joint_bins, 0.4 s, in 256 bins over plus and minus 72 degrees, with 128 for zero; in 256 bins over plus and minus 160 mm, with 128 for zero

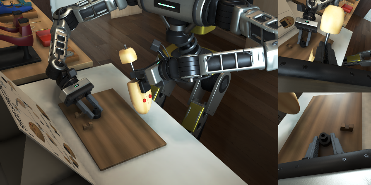R joints 67 38 -90 83 -45 44 -82, 463 -21 785, -6 85 -52, 100 7 0, 32. L joints 93 68 -108 125 145 -28 108, 360 73 925, 8 -91 -41, -100 -8 0, 7. Torso joints 324. Base. Camera 1029 693 1418, -63 -57 -53, -67 74 0

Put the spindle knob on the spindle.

134 131 129 134 128 130 136 2 128 128 128 128 128 128 128 1 128 128 128 128
